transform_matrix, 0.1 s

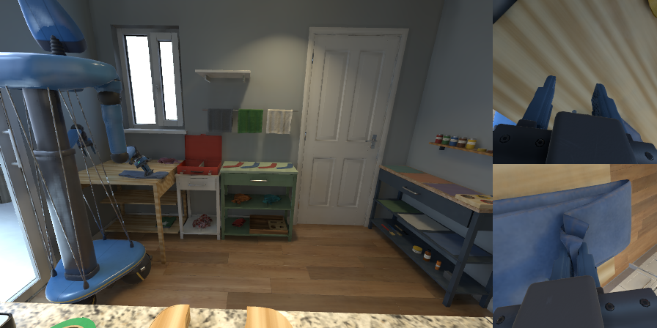R 403 -223 799, 1 -56 -83, 1 -83 56, 11. L 435 278 934, 34 0 -94, 61 -76 22, 50. Base. Camera -1150 -1087 1319, 96 4 -26, 5 -100 2
right matrix: 1.000 0.007 0.009 0.403 0.011 -0.828 -0.561 -0.223 0.003 0.561 -0.828 0.799; gripper: 0.011
left matrix: 0.713 0.612 0.342 0.435 0.651 -0.759 0.000 0.278 0.259 0.222 -0.940 0.934; gripper: 0.050
base: 0.000 0.000 0.000

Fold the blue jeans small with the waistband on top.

right matrix: 1.000 0.009 0.004 0.403 0.010 -0.886 -0.464 -0.224 -0.001 0.464 -0.886 0.799; gripper: 0.021
left matrix: 0.713 0.612 0.342 0.435 0.651 -0.759 0.001 0.277 0.260 0.222 -0.940 0.934
